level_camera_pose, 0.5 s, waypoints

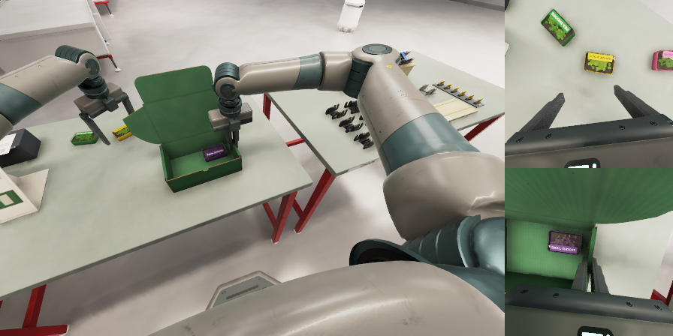R -72 492 488, -4 99 10, 92 0 39, 9. L -509 472 549, -15 98 8, 45 0 89, 122. Base. Camera 554, 0 79 61, 100 0 0
R482623372496599510592500539009 L373618387485598508545500589122 B500500500

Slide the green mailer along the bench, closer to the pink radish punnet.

R482623372496599510592500539008 L373618387485598508545499589122 B605508444
